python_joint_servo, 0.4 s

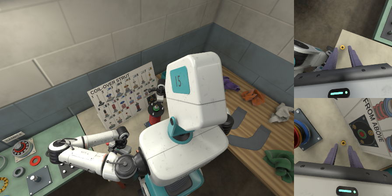R joints 77 34 -95 87 -100 77 -6, 493 -169 823, 0 0 -100, 87 -49 0, 38. L joints 84 54 -119 138 -103 91 -143, 193 286 841, -27 33 -90, 77 64 0, 38. Torso joints 388. Base. Camera -102 238 1856, 54 -27 -80, -42 -91 2
right.servo_j([1.351, 0.591, -1.666, 1.526, -1.744, 1.349, -0.099])
right.gripper.move(0.038)
left.servo_j([1.470, 0.942, -2.079, 2.406, -1.794, 1.583, -2.495])
left.gripper.move(0.038)
torso.move(0.388)
base.move(0.000, 0.000, 0.000)

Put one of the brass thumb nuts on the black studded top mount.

right.servo_j([1.305, 0.559, -1.682, 1.470, -1.776, 1.302, -0.111])
